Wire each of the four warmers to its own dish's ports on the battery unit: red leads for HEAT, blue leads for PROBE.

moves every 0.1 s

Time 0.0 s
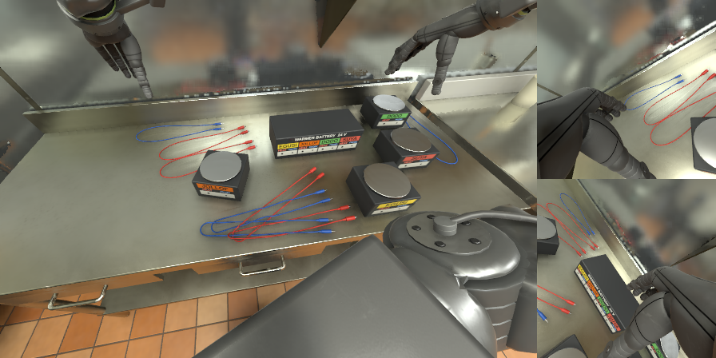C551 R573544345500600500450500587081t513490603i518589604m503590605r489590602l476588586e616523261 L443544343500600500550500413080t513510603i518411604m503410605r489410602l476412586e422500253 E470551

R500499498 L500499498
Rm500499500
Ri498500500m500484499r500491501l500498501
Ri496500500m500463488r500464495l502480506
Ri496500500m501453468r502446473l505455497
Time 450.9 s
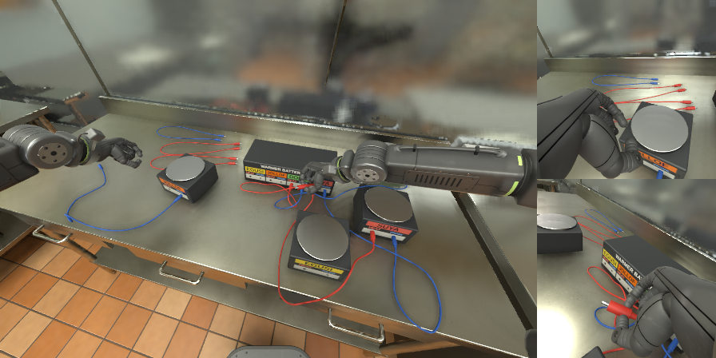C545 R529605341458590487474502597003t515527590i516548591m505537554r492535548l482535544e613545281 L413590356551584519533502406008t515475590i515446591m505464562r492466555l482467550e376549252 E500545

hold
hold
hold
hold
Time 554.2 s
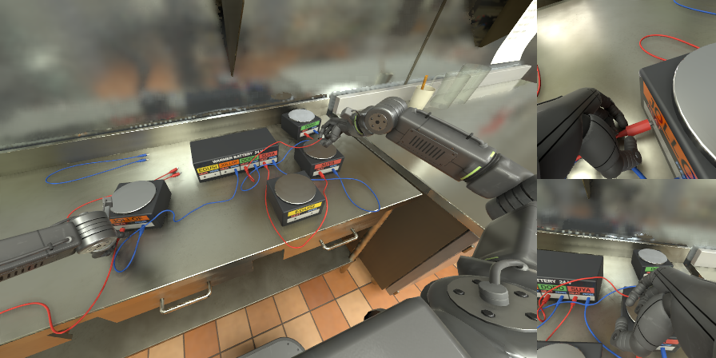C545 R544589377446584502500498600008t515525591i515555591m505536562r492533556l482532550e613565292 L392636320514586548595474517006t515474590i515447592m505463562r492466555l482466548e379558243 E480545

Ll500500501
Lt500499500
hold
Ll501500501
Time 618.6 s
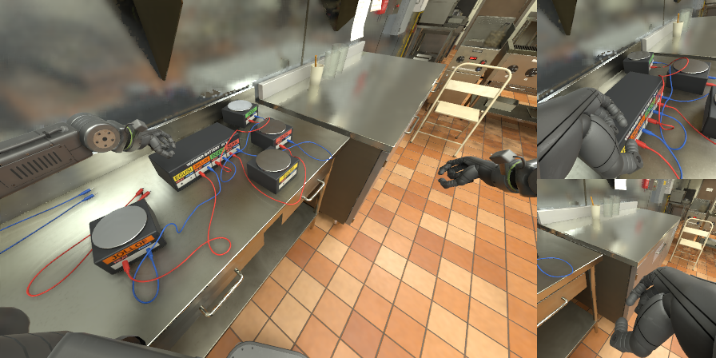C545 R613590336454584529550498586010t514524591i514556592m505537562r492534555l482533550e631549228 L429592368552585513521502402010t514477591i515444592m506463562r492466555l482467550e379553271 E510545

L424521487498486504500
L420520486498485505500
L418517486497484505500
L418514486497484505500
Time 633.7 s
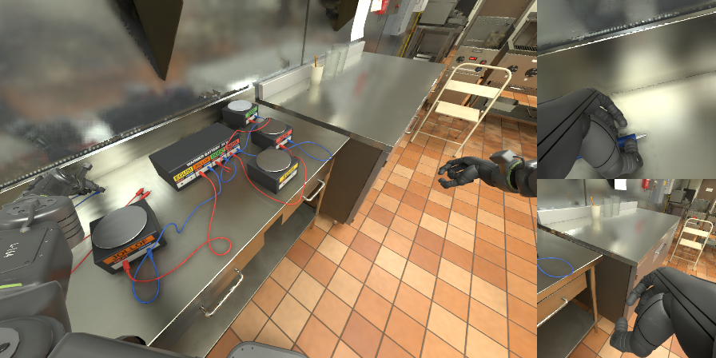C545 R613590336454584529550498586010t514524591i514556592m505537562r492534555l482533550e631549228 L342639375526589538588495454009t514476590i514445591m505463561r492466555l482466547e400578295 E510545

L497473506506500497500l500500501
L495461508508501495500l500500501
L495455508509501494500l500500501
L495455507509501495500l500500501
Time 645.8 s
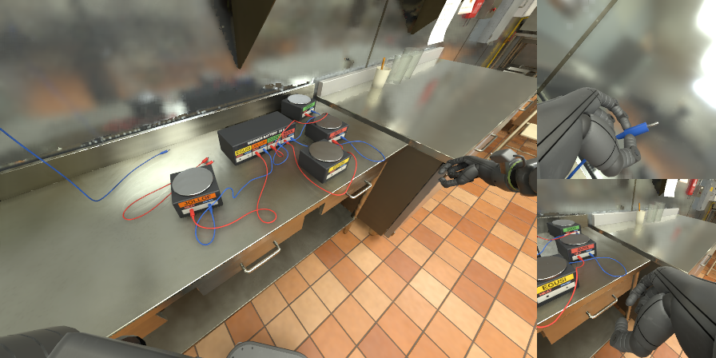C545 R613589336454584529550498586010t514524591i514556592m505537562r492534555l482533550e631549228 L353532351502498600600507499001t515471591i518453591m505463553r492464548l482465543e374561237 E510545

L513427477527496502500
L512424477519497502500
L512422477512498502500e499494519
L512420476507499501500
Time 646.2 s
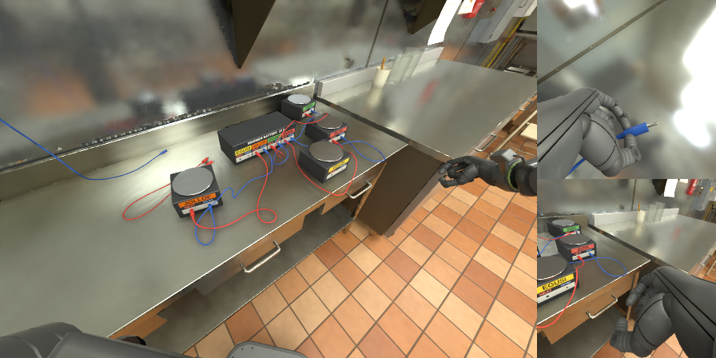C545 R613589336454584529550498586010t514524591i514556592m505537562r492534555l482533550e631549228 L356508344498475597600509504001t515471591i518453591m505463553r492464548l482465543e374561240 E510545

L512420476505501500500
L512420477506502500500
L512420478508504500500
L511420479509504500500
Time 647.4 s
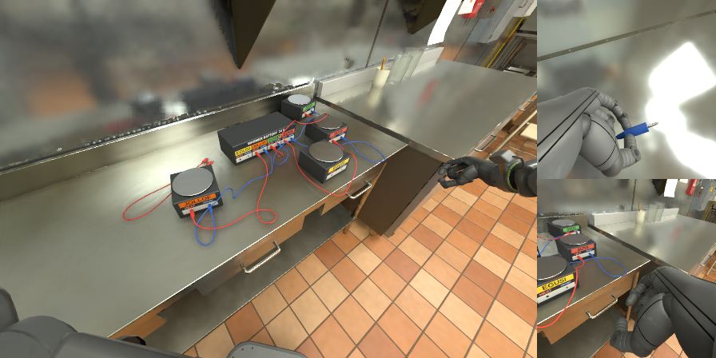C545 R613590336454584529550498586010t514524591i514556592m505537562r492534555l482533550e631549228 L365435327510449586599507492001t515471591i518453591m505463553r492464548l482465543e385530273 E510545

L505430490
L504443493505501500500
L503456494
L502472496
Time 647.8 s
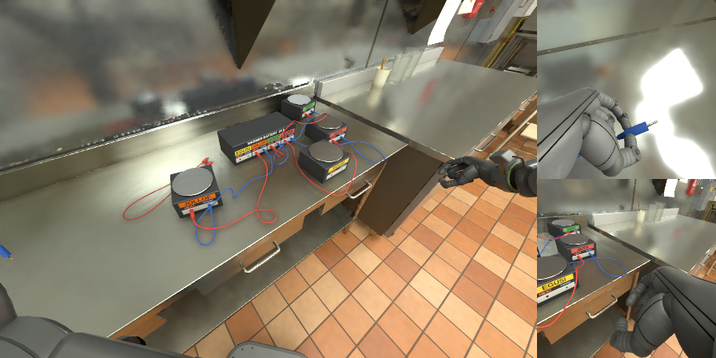C545 R613590336454584529550498586010t514524591i514556592m505537562r492534555l482533550e631549228 L366412325513444582599507489001t516471590i518453591m505463553r492464548l482465543e396512275 E510545

hold
hold
hold
hold
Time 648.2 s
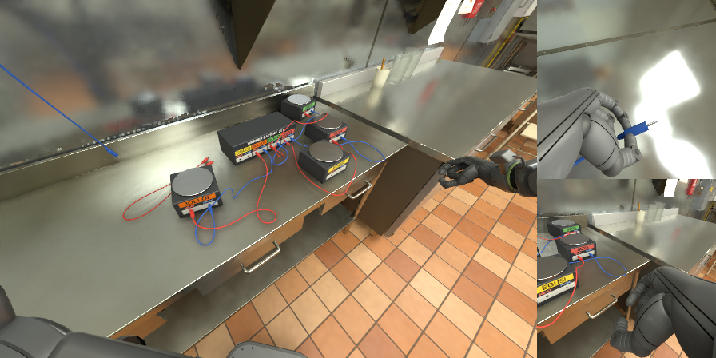C545 R613590336454584529550498586010t514524591i514556592m505537562r492534555l482533550e631549228 L367408324512443581599507490001t516471590i518453591m505463553r492464548l482465543e399508275 E510545

hold
hold
hold
L499500497
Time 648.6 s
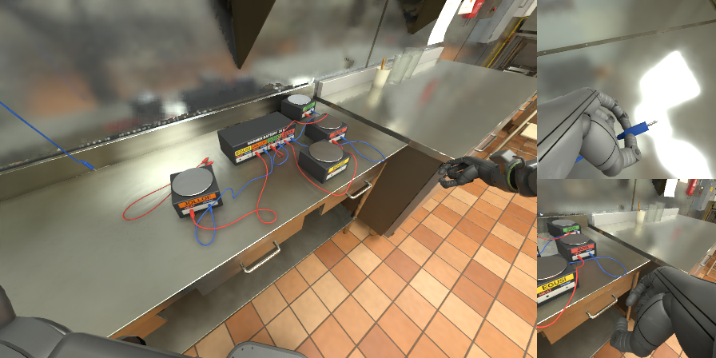C545 R613590336454584529550498586010t514524591i514556592m505537562r492534555l482533550e631549228 L367408324512443581599507490001t516471590i518453591m505463553r492464548l482465543e399508275 E510545

hold
hold
hold
hold
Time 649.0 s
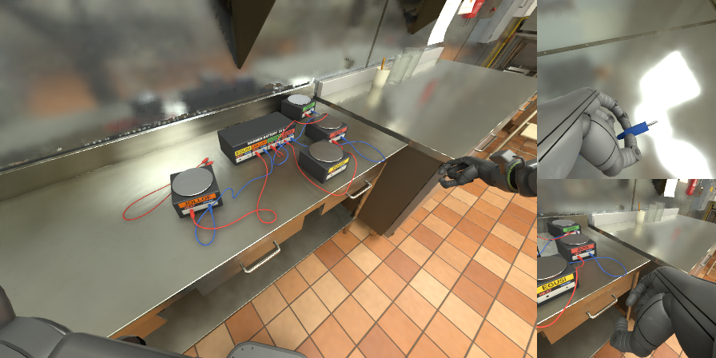C545 R613590336454584529550498586010t514524591i514556592m505537562r492534555l482533550e631549228 L367408324512443581599507490001t516471590i518453591m505463553r492464548l482465543e399509275 E510545

hold
E506500
E526500
E550500
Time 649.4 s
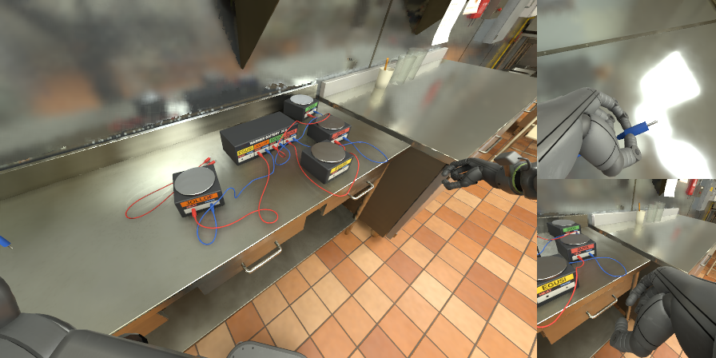C545 R616590333454584530553498585010t514524591i514556592m505537562r492534555l482533550e631549224 L369408328515443581599507487001t516471590i518453591m505463553r492464548l482465543e400509278 E512545

E561500
E550500
hold
hold
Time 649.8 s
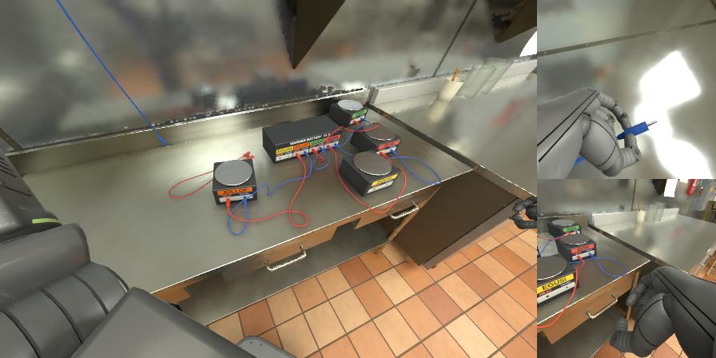C545 R636590306462584539570498572010t514524591i514556592m505537562r492534555l482533550e627549197 L394408354532443576594507466001t516471590i518453591m505463553r492464548l482465543e413509299 E524545

Lt502491496
hold
hold
hold
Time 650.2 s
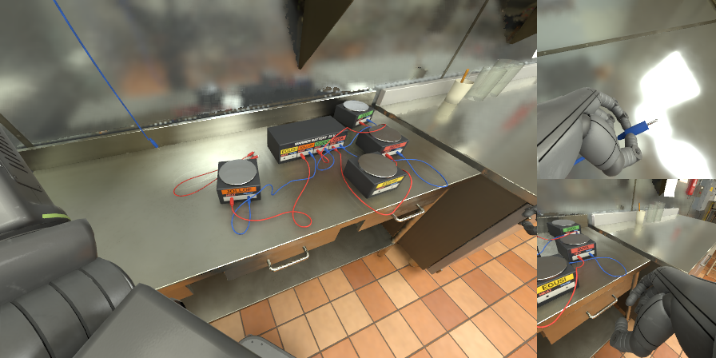C545 R637590304463584540571498571010t514524591i514556592m505537562r492534555l482533550e627549195 L396408356533443575593507465001t517471591i518453592m505463553r492464548l482465543e414509300 E525545

hold
hold
hold
hold
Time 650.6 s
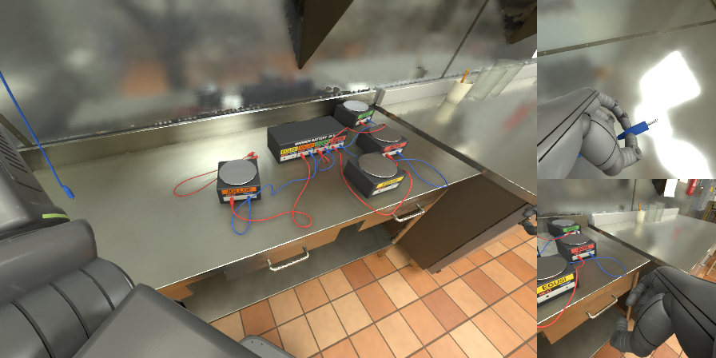C545 R637590304463584540571498571010t514524591i514556592m505537562r492534555l482533550e627549195 L396408356533443575593507465001t517471591i518453592m505463553r492464548l482465543e414509300 E525545

B502496502
B507487507
B512477513
Lt501492496 B518467518
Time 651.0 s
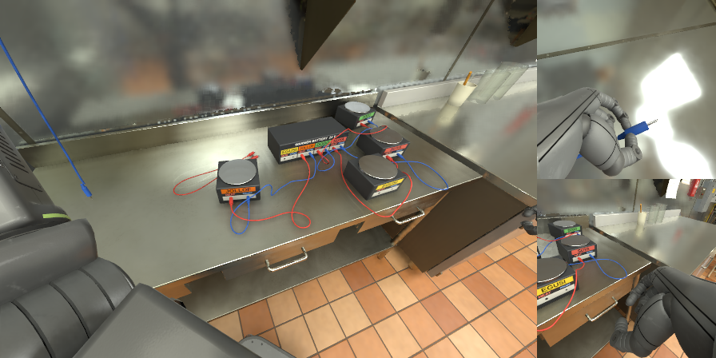C545 R638589304463584540571498571010t514524591i514556592m505537562r492534555l482533550e629549195 L396409356532443575593507465000t517471591i518453592m505463553r492464548l482465543e417509300 E525545

Lt500495498i499505498r500499499 B523458523
Lt500496498i499504498 B527451527
Li499504498m500500501r500500501 B529446530
Ll500501501 B531443532
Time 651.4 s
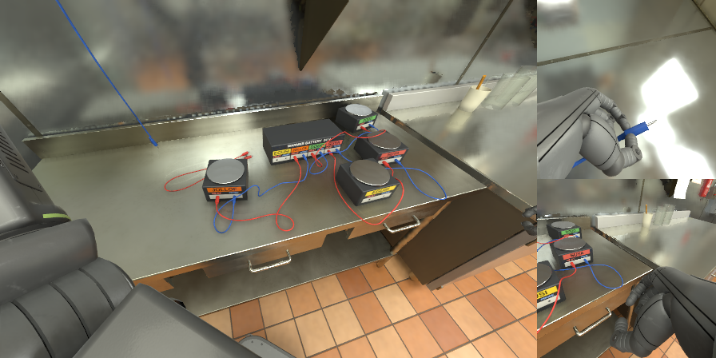C545 R638590304463584540571498571010t514524591i514556592m505537562r492534555l482533550e630549197 L396408356533443575593507465001t516471591i516453592m505463553r492463547l482465543e417508299 E525545

Lr500501501 B532442533
B532443532
B530445530
B527450528
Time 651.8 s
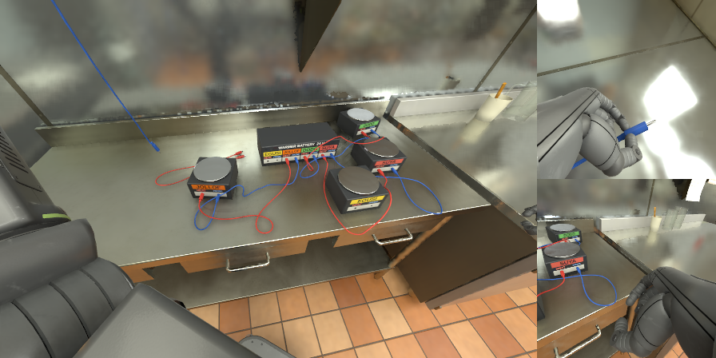C545 R637590304462584540571498571010t514524591i514556592m505537562r492534555l482533550e626549195 L396408356533443575593507465001t516471591i515453592m505463554r492464548l482466544e414509300 E525545

B524456524
B519465519
B514474514
L492501499500500499500 B508484509
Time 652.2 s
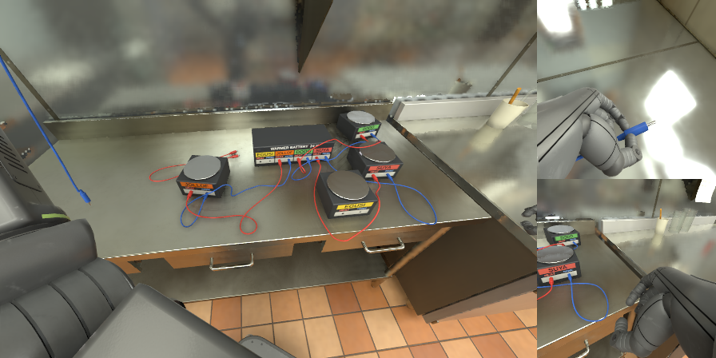C545 R636590304462584540571498571010t514524591i514556592m505537562r492534555l482533550e626549195 L396408355533443575593508465001t516471591i515453592m505463554r492464548l482466544e413509300 E525545

hold
hold
hold
hold
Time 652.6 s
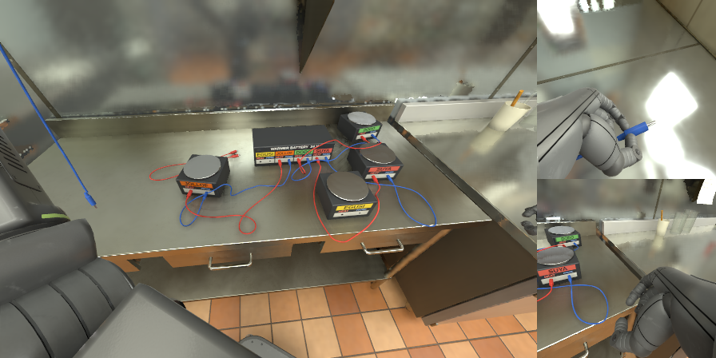C545 R637589304463584540571498571010t514524591i514556592m505537562r492534555l482533550e627549195 L395408355532443575593507465001t516471591i515453592m505463554r492464548l482466544e415508300 E525545

hold
Lt499496498m500500501
hold
hold
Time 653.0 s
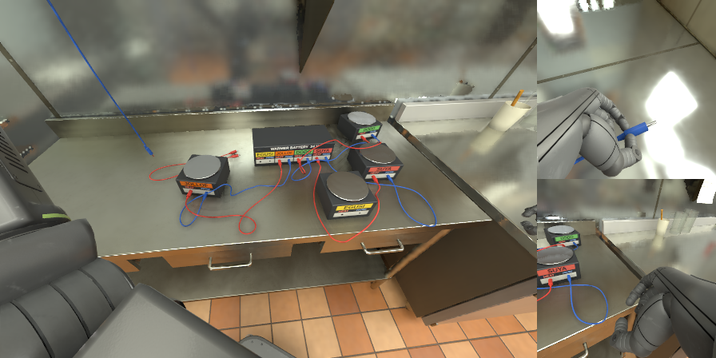C545 R637590304462584540571498571010t514524591i514556592m505537562r492534555l482533550e626549195 L396408356532443575593507465001t516471591i515453592m505463554r492464548l482466544e414508300 E525545

hold
L498500498
hold
hold
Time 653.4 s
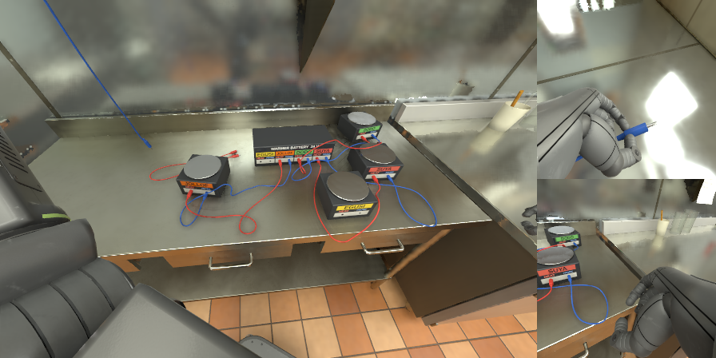C545 R637590304463584540571498571010t514524591i514556592m505537562r492534555l482533550e627549195 L396408356532443575593507465001t515471591i515453592m505463555r492464548l482466544e415508300 E525545

hold
hold
hold
hold
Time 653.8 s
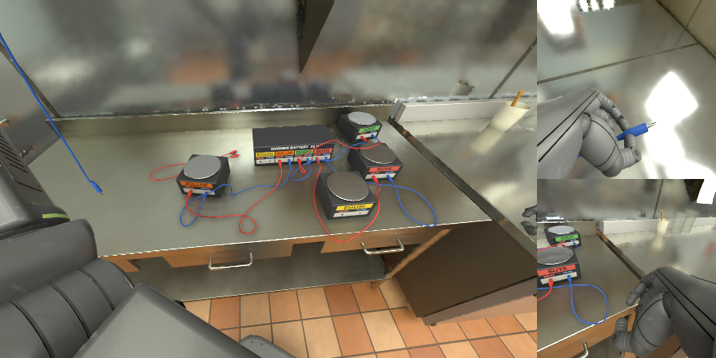C545 R637590304463584540571498571010t514524591i514556592m505537562r492534555l482533550e627549195 L396408356532443575593507465001t515471591i515453592m505463555r492464548l482466544e414508300 E525545

hold
hold
hold
hold
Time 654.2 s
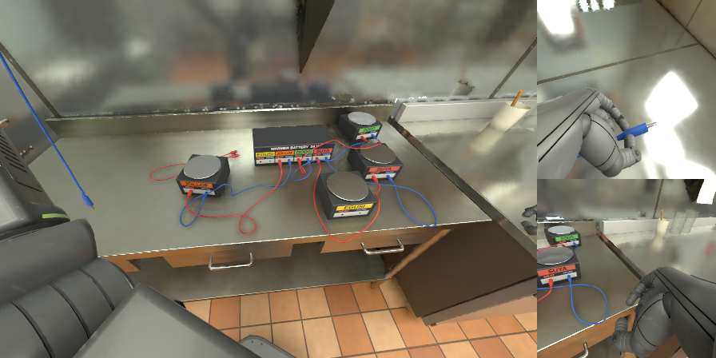C545 R637590304463584540571498571010t514524591i514556592m505537562r492534555l482533550e627549195 L396408356532443575593507465001t515471591i515453592m505463555r492464548l482466544e414508300 E525545

hold
hold
hold
hold
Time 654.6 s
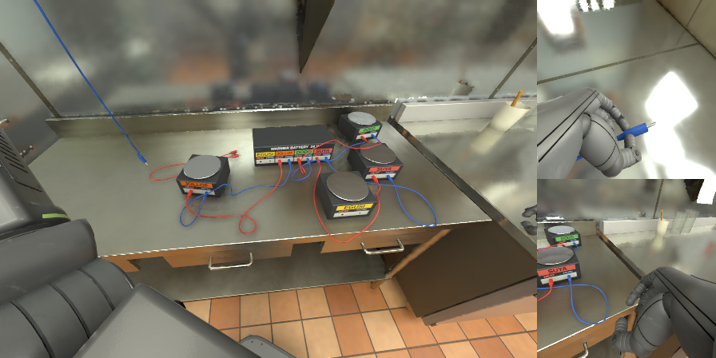C545 R637590304463584540571498571010t514524591i514556592m505537562r492534555l482533550e627549195 L396408356532443575593507465001t515471591i515453592m505463555r492464548l482466544e414508300 E525545

hold
hold
hold
hold
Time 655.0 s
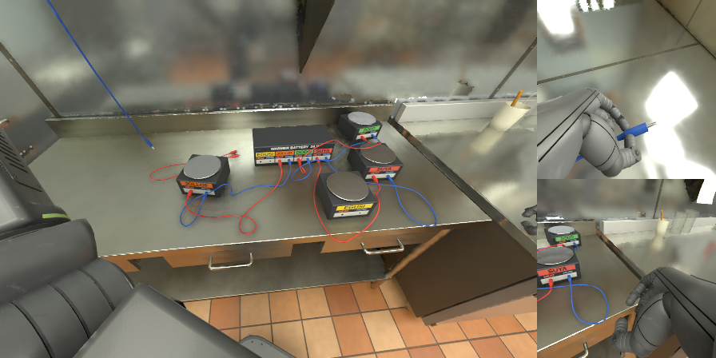C545 R637590304463584540571498571010t514524591i514556592m505537562r492534555l482533550e627549195 L396408356532443575593507465001t515471591i515453592m505463555r492464548l482466544e414508300 E525545

hold
hold
hold
hold
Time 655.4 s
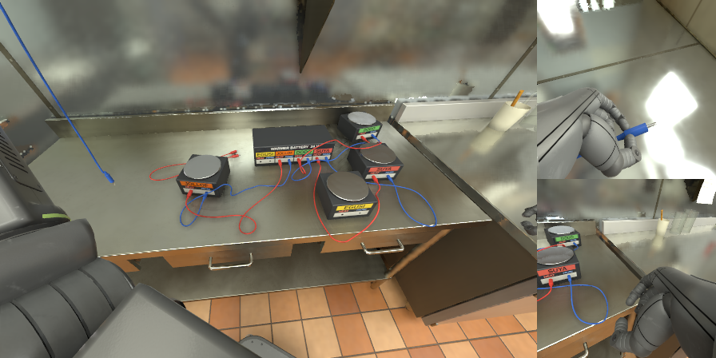C545 R637590304463584540571498571010t514524591i514556592m505537562r492534555l482533550e627549195 L396408356532443575593507465001t515471591i515453592m505463555r492464548l482466544e414508300 E525545

hold
hold
hold
hold
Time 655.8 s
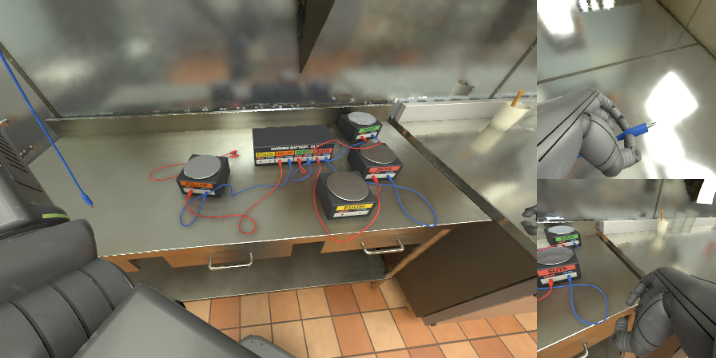C545 R637590304463584540571498571010t514524591i514556592m505537562r492534555l482533550e627549195 L396408356532443575593507465001t515471591i515453592m505463555r492464548l482466544e414508300 E525545

hold
hold
hold
hold
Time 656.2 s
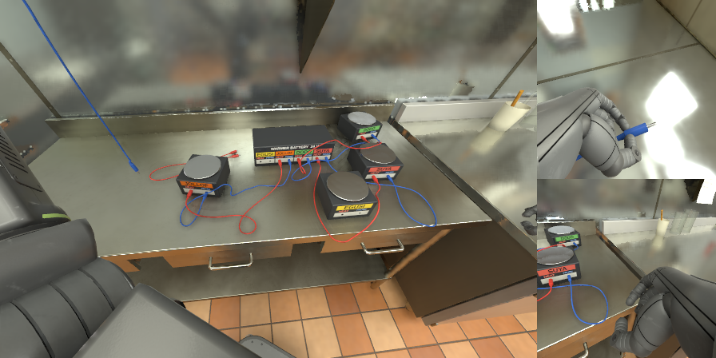C545 R637590304463584540571498571010t514524591i514556592m505537562r492534555l482533550e627549195 L396408356532443575593507465001t515471591i515453592m505463555r492464548l482466544e414508300 E525545

hold
hold
hold
hold
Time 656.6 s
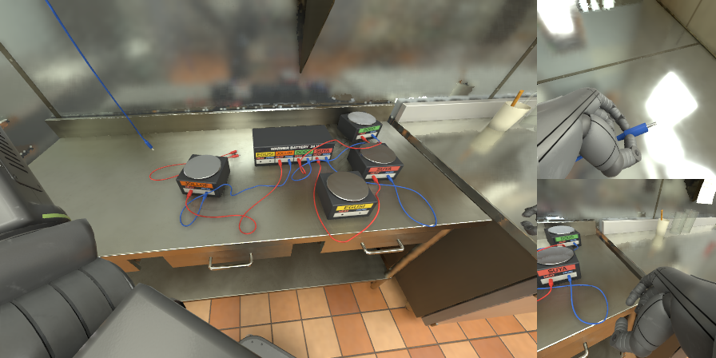C545 R637590304463584540571498571010t514524591i514556592m505537562r492534555l482533550e627549195 L396408356532443575593507465001t515471591i515453592m505463555r492464548l482466544e414508300 E525545

Lt499496498
hold
hold
hold
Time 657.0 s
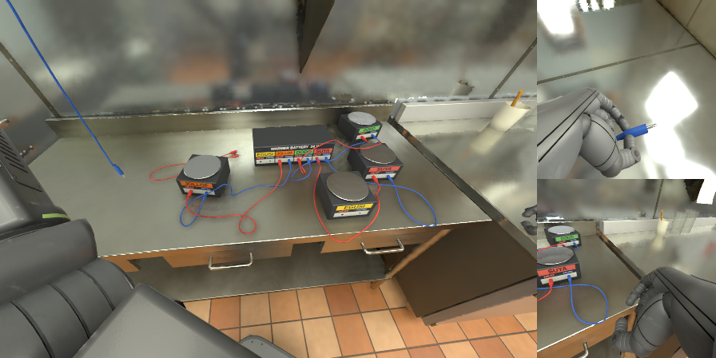C545 R637590304463584540571498571010t514524591i514556592m505537562r492534555l482533550e627549195 L396408356532443575593507465001t514472591i515453592m505463555r492464548l482466544e414508300 E525545

hold
hold
hold
hold
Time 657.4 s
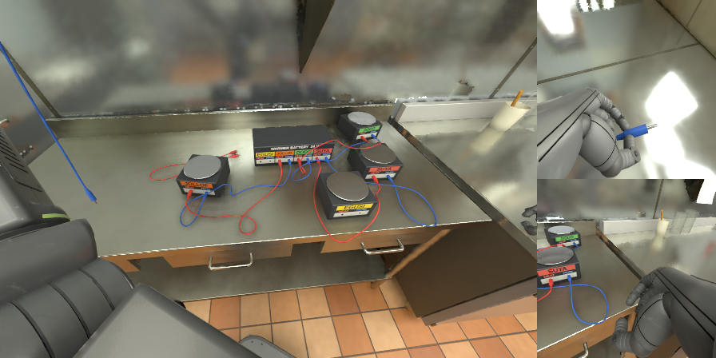C545 R637590304463584540571498571010t514524591i514556592m505537562r492534555l482533550e627549195 L396408356532443575593507465001t514472591i515453592m505463555r492464548l482466544e414508300 E525545

hold
hold
hold
hold
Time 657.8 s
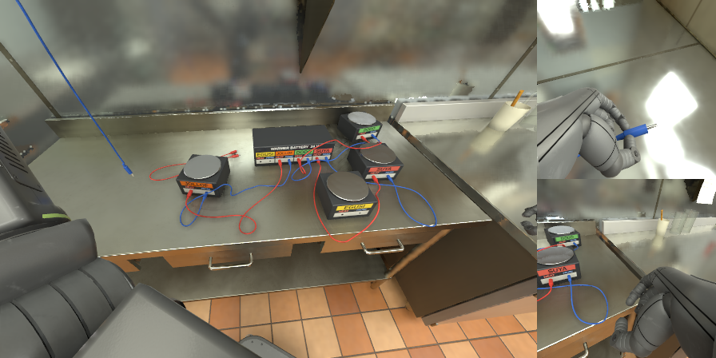C545 R637590304463584540571498571010t514524591i514556592m505537562r492534555l482533550e627549195 L396408356532443575593507465001t514472591i515453592m505463555r492464548l482466544e414508300 E525545

hold
hold
hold
hold
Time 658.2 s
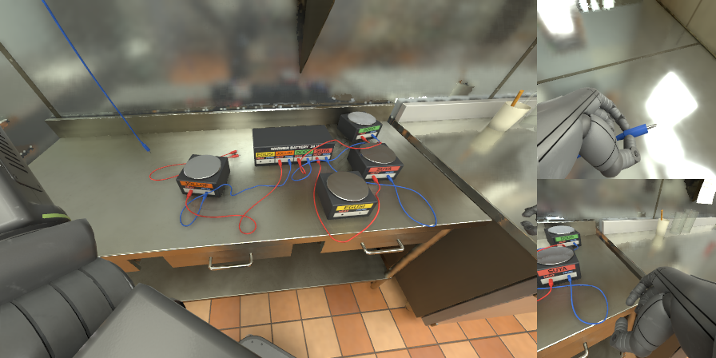C545 R637590304463584540571498571010t514524591i514556592m505537562r492534555l482533550e627549195 L396408356532443575593507465001t514472591i515453592m505463555r492464548l482466544e414508300 E525545

hold
hold
hold
hold
